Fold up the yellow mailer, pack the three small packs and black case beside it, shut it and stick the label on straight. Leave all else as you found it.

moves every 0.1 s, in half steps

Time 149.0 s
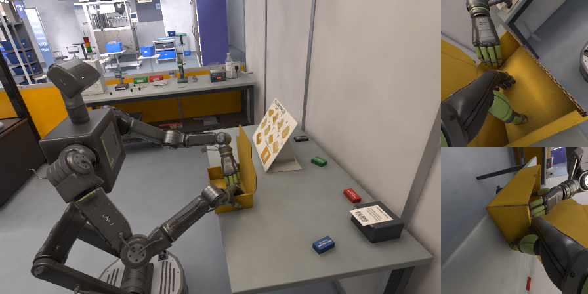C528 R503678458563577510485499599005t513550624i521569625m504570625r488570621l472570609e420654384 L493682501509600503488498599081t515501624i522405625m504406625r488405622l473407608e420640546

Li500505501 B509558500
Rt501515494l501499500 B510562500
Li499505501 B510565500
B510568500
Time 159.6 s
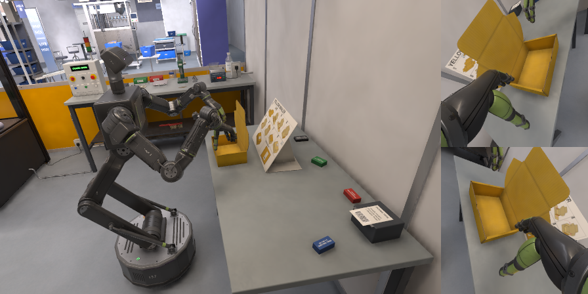C528 R488644534500600500559500581096t515488623i521606624m504606626r487607622l472604602e433644476 L475647618500600500419500559096t515512623i521394624m504394625r488393622l473399604e401638664

R493496497 L494498501
hold
hold
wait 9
Lr500501500
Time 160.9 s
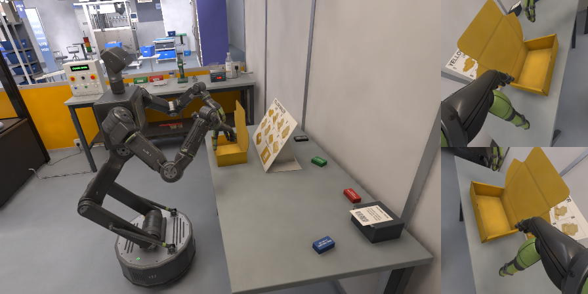C528 R488643534500600500559500581096t515488623i521606624m504606626r487607622l472604602e433645476 L475647618500600500419500559096t515512623i521394624m504394625r488393622l473399604e401638665

Li501500500r500519501l499500500
Li502500500m501500500r500552487l502531504
Lm502500500r502562462l506558487
Lr503545446l507558460
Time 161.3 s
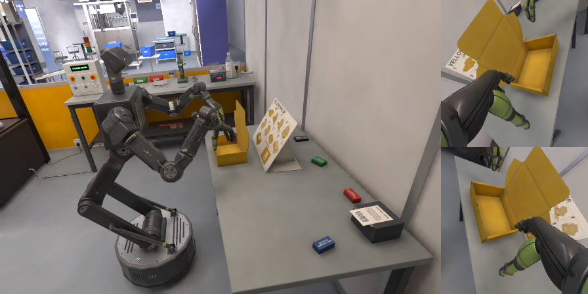C528 R488643534500600500559500581096t515488623i521606624m504606626r487607622l472604602e433645476 L475647618500600500419500559096t515512623i523394624m506394625r489453599l474445603e401638665

Lr502517458l506530452
hold
Lr500500495l500499491
Lr500500498l500500498
Ll500500498
Rr500499500 Ll500500498
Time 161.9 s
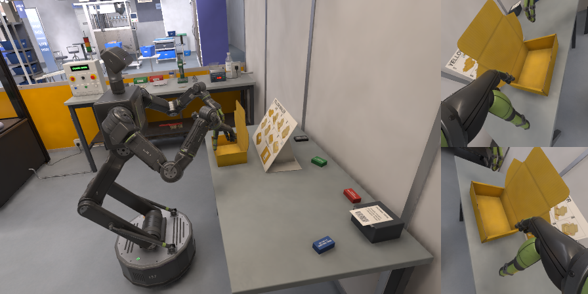C528 R488643534500600500559500581096t515488623i521606624m504606626r487607622l472604602e433645476 L475647618500600500419500559096t515512623i523394624m506394625r490460567l479461562e401638665

Ri501500500m501500500r500484502l500495502
Ri502500500m502500500r500457492l502471507
Ri503500500r502438465l506442491
Rm502500500r503451447l507441464
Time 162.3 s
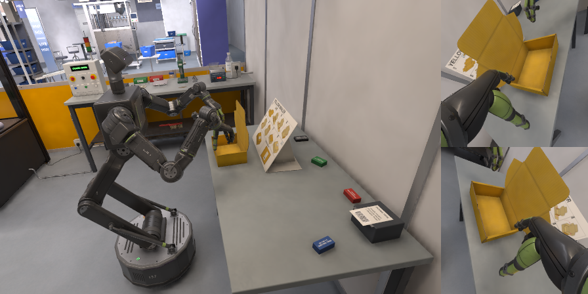C528 R488643534500600500559500581096t515488623i523606624m505606626r488551602l475559604e433645476 L475647618500600500419500559096t515512623i523394624m506394625r490460567l479461560e401638665

Rr502477454l505465452
Rr501496476l501491466
Rl500500489
Rr500500498l501500498
Rl501500498
Rl500501497
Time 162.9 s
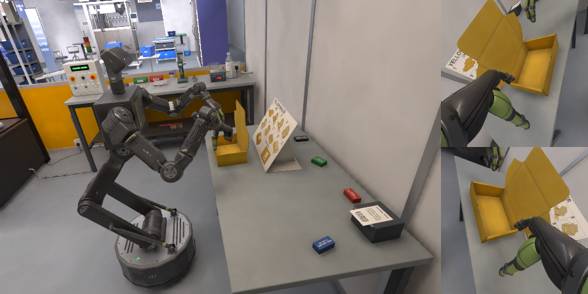C528 R488643534500600500559500581096t515488623i524606624m506606626r490540566l479538560e433645476 L475647618500600500419500559096t515512623i523394624m506394625r490460567l479461560e401638665

Rl500500499
Rl500501499
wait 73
L499490546504490498500
L501484591507480495500
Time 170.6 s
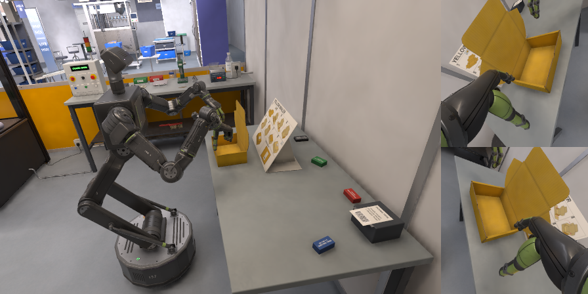C528 R488644534500600500559500581096t515488623i524606624m506606626r490540566l479539560e433645476 L475646625501600502417500555096t515512623i523394624m506394625r490460567l479461560e400637666

L500480611507476495500
L499480610508476496500
L500480608511474496500
L501482607511476496500
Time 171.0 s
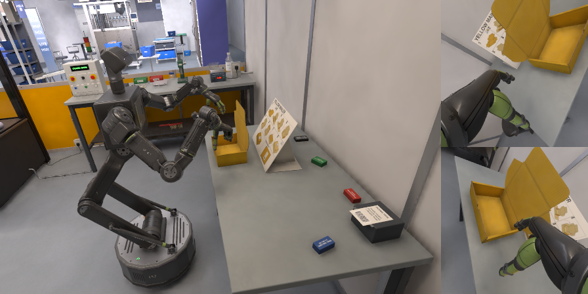C528 R487643534500600500559500581096t515488623i524606624m506606626r490540566l479539560e433645476 L476642649503600508408500539096t515512623i523394624m506394625r490460567l479461560e392632674

L501480607508476496500
L502482599508478496500
L501488562507486498500
L499492520
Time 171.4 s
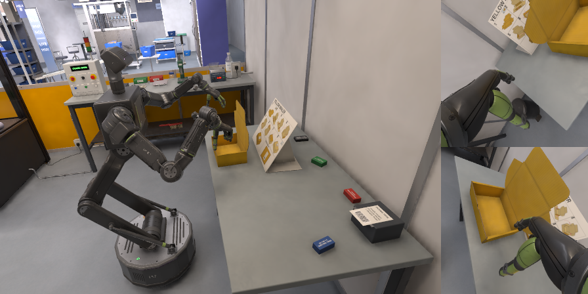C528 R487643534500600500559500581096t515488623i524606624m506606626r490540566l479539560e433645476 L476639667504599513404500527096t515512623i523394624m506394625r490460567l479461560e387628678

hold
hold
hold
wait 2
L498498496
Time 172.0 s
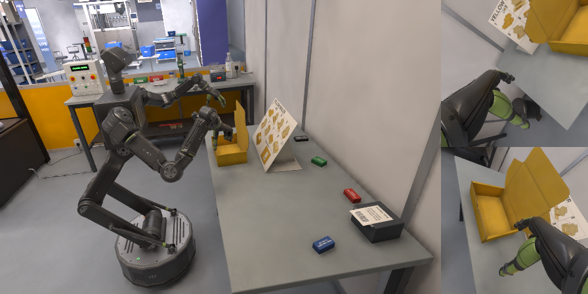C528 R487643534500600500559500581096t515488623i524606624m506606626r490540566l479539560e433645476 L476639666504599514404500527096t515512623i523394624m506394625r490460567l479461560e387627678

hold
hold
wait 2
B500504497
B499513488
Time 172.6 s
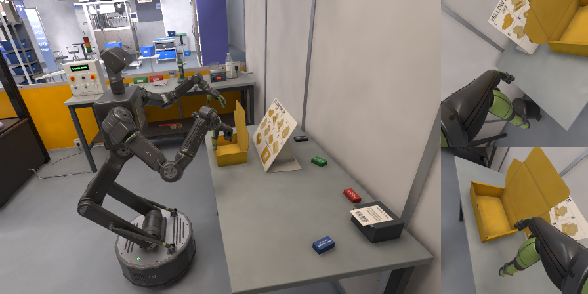C528 R487644534500600500559500581096t515488623i524606624m506606626r490540566l479539560e432645476 L476639666504599514404500527096t515512623i523394624m506394625r490460567l479461560e388627679

R497498500 B499525477
B499537466
B499546458
B499553452
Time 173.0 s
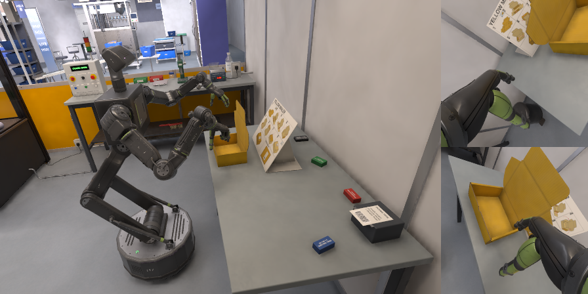C528 R483644536500600500566500575096t515488623i524606624m506606626r490540566l479539560e423645484 L484639669505599513407500536096t515512623i523394624m506394625r490460567l479461560e397627690

B500557449
B500557448
B500554450
B499548456
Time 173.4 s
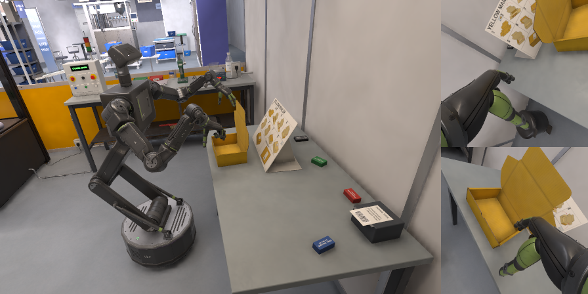C528 R476643542500600500577500564096t515488623i524606624m506606626r490540566l479539560e408645499 L498639673507599512413500550096t515512623i523394624m506394625r490460567l479461560e415627706

B499539464
B499528474
B500515486
B499507493
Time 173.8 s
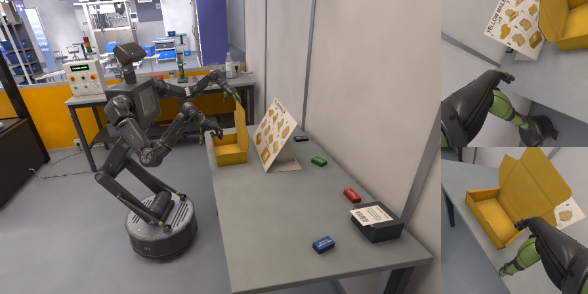C528 R473643546500600500582500558096t515488623i524606624m506606626r490540566l479539560e401645507 L505639674508599511418500557096t515512623i523394624m506394625r490460567l479461560e425627714

B496511488
B491523476
B486536463
B482546453
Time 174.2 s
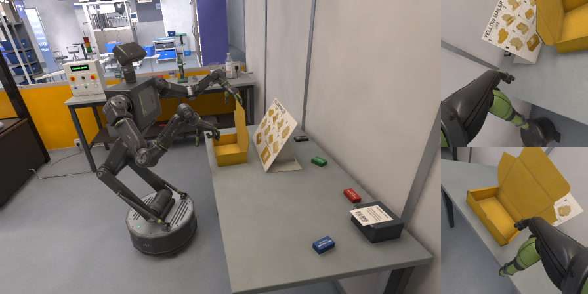C528 R468644544500600501585499553096t515488623i524606624m506606626r490540566l479539560e394645514 L507639671508599512421499561096t515512623i523394624m506394625r490460567l479461560e430627719

B480553446
B480555443
B480555443
B481551447
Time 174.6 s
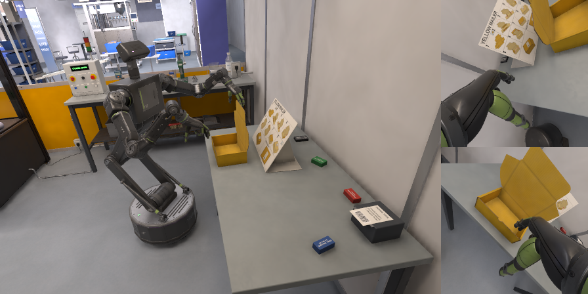C528 R452643555500600500593500537096t515488623i524606624m506606626r490540566l479539560e375645534 L513639672510599509433500574096t515512623i523394624m506394625r490460567l479461560e445627730

B484543455
B488533465
B492521478
B496509490
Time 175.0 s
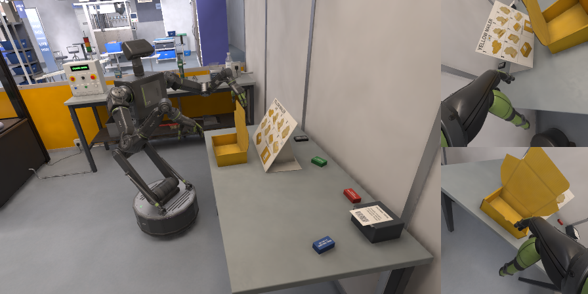C528 R444643561500600499596500527096t515488623i524606624m506606626r490540566l479539560e364645549 L517639671511599508442500581096t515512623i523394624m506394625r490460567l479461560e456627735

B494507491
B486515480
B477527466
B470536455
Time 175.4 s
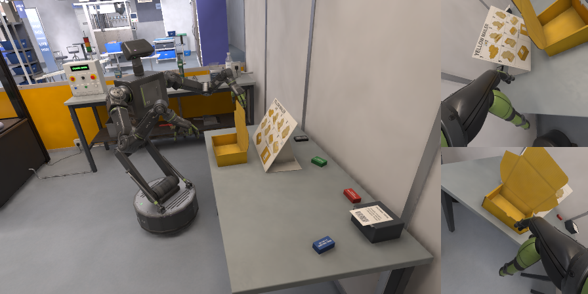C528 R436644562500600501598500521096t515488623i524606624m506606626r490540566l479539560e357645557 L516639667512599508447499585096t515512623i523394624m506394625r490460567l479461560e459627738

B464543447
B461548442
B462548442
B465544445
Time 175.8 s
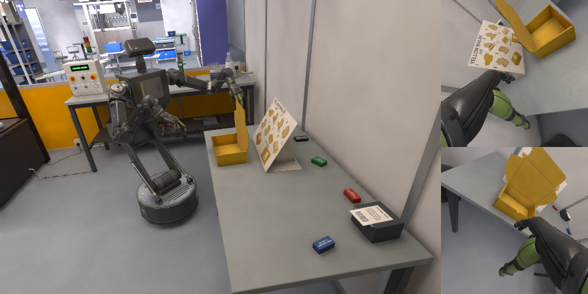C528 R417643577500600499600500504096t515488623i524606624m506606626r490540566l479539560e338645583 L513639668513599505461500592096t515512623i523394624m506394625r490460567l479461560e468627745

B469538452
B475530462
B483520475
B493509488
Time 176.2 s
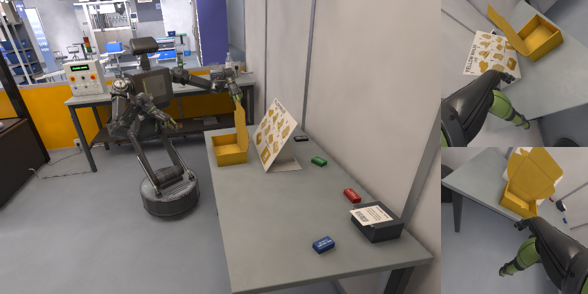C528 R405643588500600499600500493096t515488623i524606624m506606626r490540566l479539560e327645603 L512639667513599504472500596096t515512623i523394624m506394625r490460567l479461560e476627748

B500508492
B503516484
B505530471
B506542460
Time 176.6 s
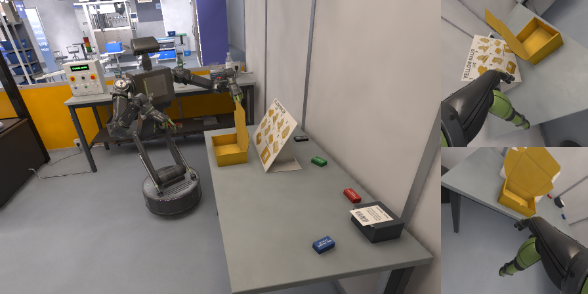C528 R404644587501600500599499487096t515488623i524606624m506606626r490540566l479539560e328645609 L514639661514599504477499597096t515512623i523394624m506394625r490460567l479461560e483627746

B507550453
B508554448
B509554448
L494496495500500500500 B509550451
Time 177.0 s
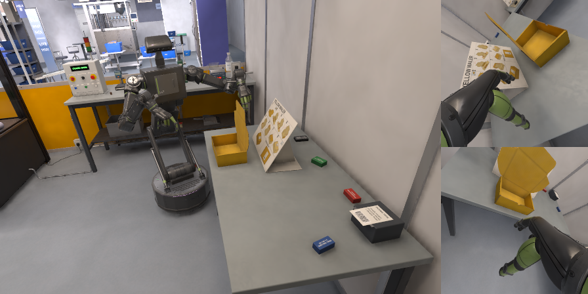C528 R407643594500600499597500475096t515488623i524606624m506606626r490540566l479539560e333645625 L526639652514599501490500599096t515512623i523394624m506394625r490460567l479461560e508627737

L494496498 B508543458
B505533467
B503521479
B501509491
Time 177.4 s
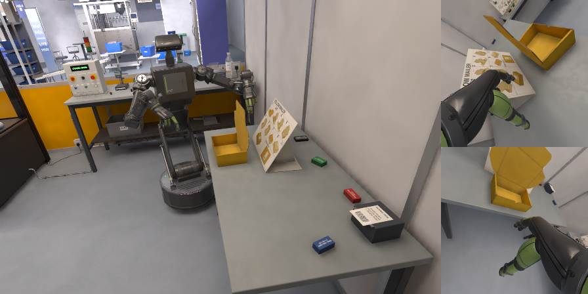C528 R409644596500600500593500463096t515488623i524606624m506606626r490540566l479539560e337645635 L534640640513599500502500600096t515512623i523394624m506394625r490460567l479461560e523627729

B499509492
B496519482
B495532468
B494543458
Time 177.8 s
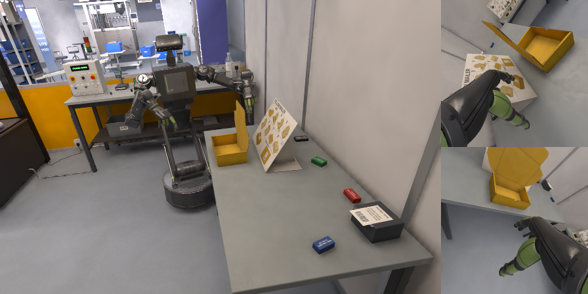C528 R406644598501600500591499459096t515488623i524606624m506606626r490540566l479539560e340645642 L533638637515599500506500600096t515512623i523394624m506394625r490460567l479461560e530627726

B493551451
B493555447
B493554448
B494549452
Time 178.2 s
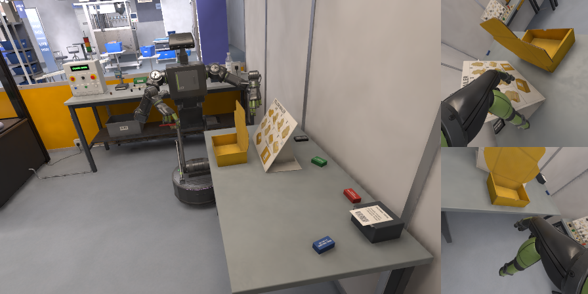C528 R409643610500600499583500445096t515488623i524606624m506606626r490540566l479539560e348645662 L541639628513599497522500597096t515512623i523394624m506394625r490460567l479461560e549627717

B495540460
B496530471
B497517483
hold
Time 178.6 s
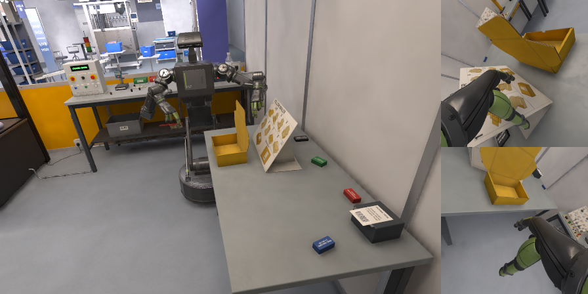C528 R411643616500600500578500437096t515488623i524606624m506606626r490540566l479539560e354645674 L543640621513599496531500595096t515512623i523394624m506394625r490460567l479461560e559627709

hold
hold
hold
R507496503500500500500
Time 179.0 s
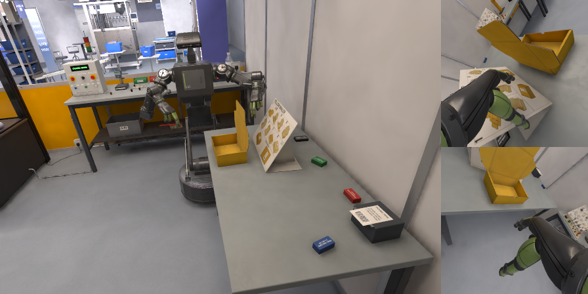C528 R409644616500600500578500437096t515488623i524606624m506606626r490540566l479539560e354645674 L541639621513599496532500595096t515512623i523394624m506394625r490460567l479461560e559627709

hold
hold
hold
hold
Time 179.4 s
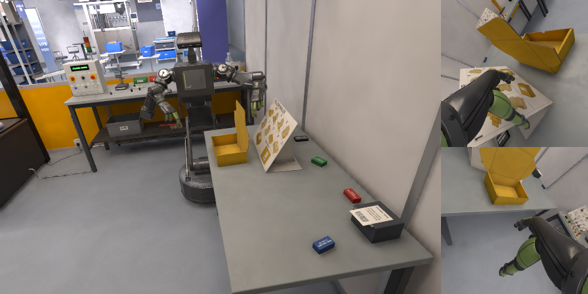C528 R410643616500600500578500437096t515488623i524606624m506606626r490540566l479539560e354645674 L542639621513599496531500595096t515512623i523394624m506394625r490460567l479461560e559627709

hold
hold
hold
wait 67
L514502543t500496501i500506501m500505500
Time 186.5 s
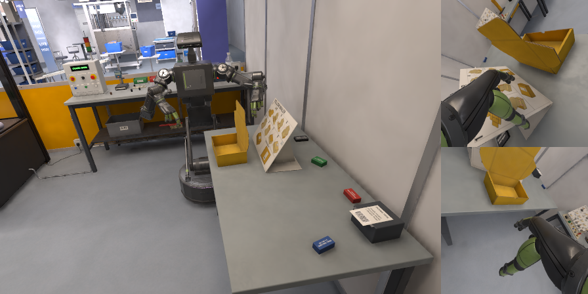C528 R410644616500600500578500437096t515488623i524606624m506606626r490540566l479539560e354645674 L542639622513599496532500595096t515512623i523394624m506394625r490460567l479461560e559627709

L529504585498498499500t500489501i500515501m500513500
L535506603498496499500i500515501e537478613
L531504598501496498500t500492500i501504500m500501500e517500596
L537508591501496498500t500489501i500503500m500504500r500499498l500500499e499522584
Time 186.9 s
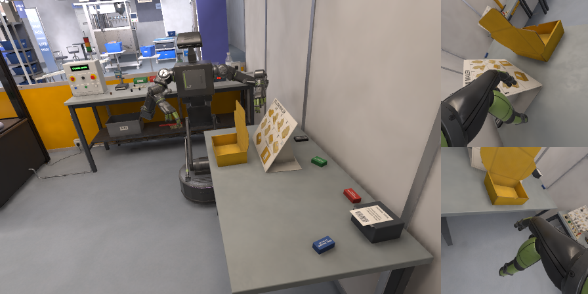C528 R410643617500600500578500437096t515488623i524606624m506606626r490540566l479539560e354645674 L550641642515599495529501596080t515500624i524408626m506404625r490460567l479461560e565625730

L548514583500494497500t500496500i500501500m500504500r500500499e485538578
L567522560501492496500t500490500i500505500m500507500r500500499e482536557
R499498502 L584530532501488493500t500501499i500501500m500503500r500500501
L590534501500486490500
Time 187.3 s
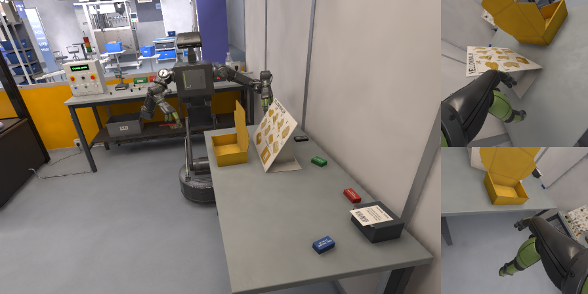C528 R410644616500600500578500437096t515488623i524606624m506606626r490540566l479539560e354645674 L563645652517598495524501597067t515492625i524411626m506410625r490460566l478461559e562633743

L590534478500486490500
L587532463499486492500t500502500
L584532457499486492500
L578532448498488490500
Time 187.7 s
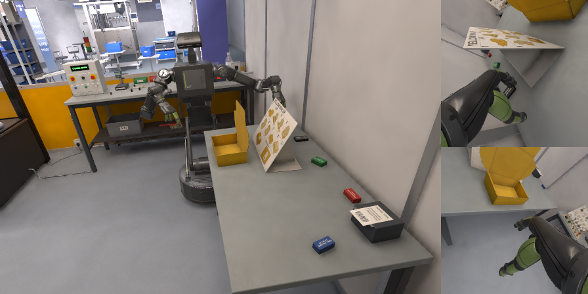C528 R410643616500600500578500437096t515488623i524606624m506606626r490540566l479539560e354645674 L585654644524597497513499599071t515496624i523411626m506410625r490460566l478461559e563631739

L573530438498488490500
L566526428499488492500
L560524420499490492500
L555522416496490492500
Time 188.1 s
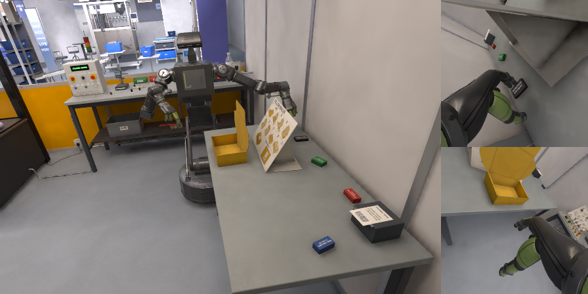C528 R410644616500600500578500437096t515488623i524606624m506606626r490540566l479539560e354645674 L600660628529596500505499600071t515496624i523411626m506410625r490460566l478461559e563629723

L552522416496490492500
L546518424498492493500
L541516430498492493500
L531512443498494493500
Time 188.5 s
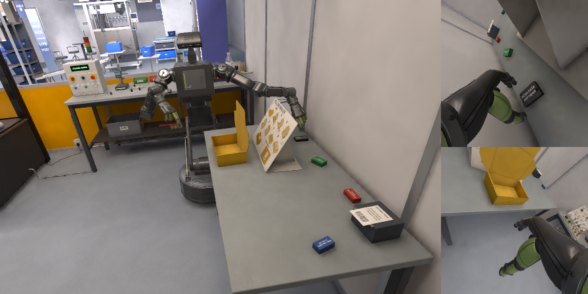C528 R410644616500600500578500437096t515488623i524606624m506606626r490540566l479539560e354645674 L609665614532595501499500600071t515496624i523411626m506410625r490460566l478461559e556625701

L514504467
hold
hold
hold
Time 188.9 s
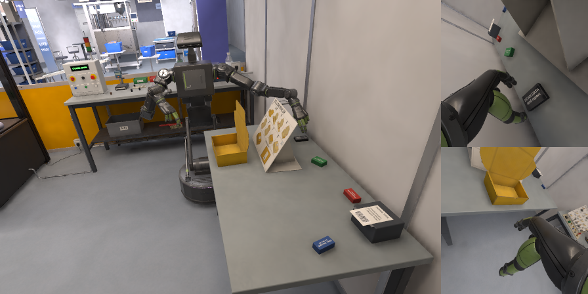C528 R410643616500600500578500437096t515488623i524606624m506606626r490540566l479539560e354645674 L611666610534594501498500600071t515496624i523411626m506410625r490460566l478461559e553622695

L497496500
hold
hold
hold
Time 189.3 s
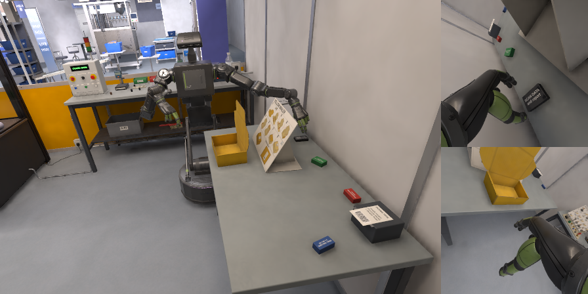C528 R410644616500600500578500437096t515488623i524606624m506606626r490540566l479539560e354645674 L611666610534594500498500600071t515496624i523411626m506410625r490460566l478461559e553622695

L496524502500498500500
L497552500500496500500
L496560499
L497548500
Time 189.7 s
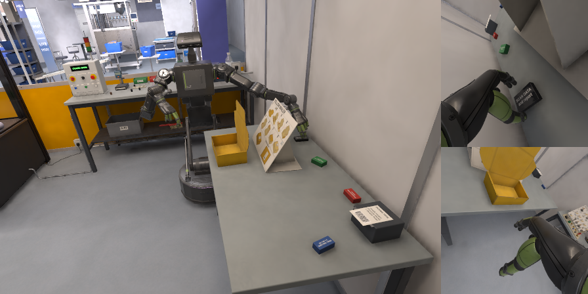C528 R410644616500600500578500437096t515488623i524606624m506606626r490540566l479539560e354645674 L611676610534594501496500600071t515496624i523411626m506410625r490460566l478461559e551624693

L496544502
L497536503
L496522502
L499504502501498498500
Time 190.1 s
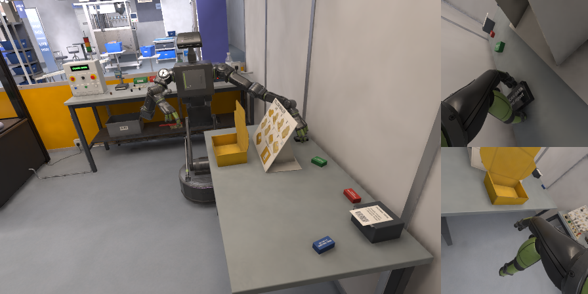C528 R410643616500600500578500437096t515488623i524606624m506606626r490540566l479539560e354645674 L611683609534594500496501600071t515496624i523411625m506410625r490460566l478461559e549623690

hold
L497502503501500498500i501499500
hold
L498502506i501498500
